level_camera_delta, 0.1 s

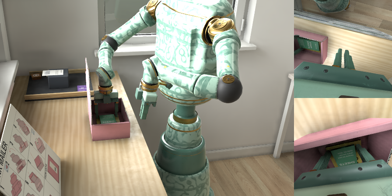R -165 814 1429, 2 99 -10, 98 0 21, 81. L 8 668 1181, -15 99 4, 21 7 -98, 9. Base. Camera 839, 2 45 89, 100 -4 0

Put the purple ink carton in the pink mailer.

R499478500 L500500500500500500501 B500500500
